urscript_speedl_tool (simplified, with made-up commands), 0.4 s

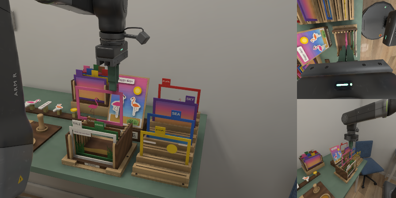R -88 261 678, 1 100 -1, -26 0 -96, 2. Camera 518, 2 40 92, 100 -4 0

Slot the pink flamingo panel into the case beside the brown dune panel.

speedl(in_tool([-0.003, 0.000, 0.017, 0.00, 0.00, 0.00]), a=5)
rq_move(255)
